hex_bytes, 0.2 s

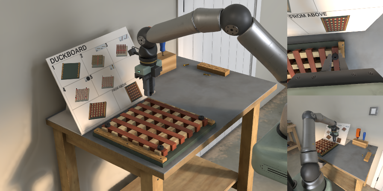R -7 820 1606, 0 100 0, 64 0 77, 20. Base. Camera 897, -2 46 89, 100 4 0

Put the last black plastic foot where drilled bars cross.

7F880C8A6800800800FFF800800800
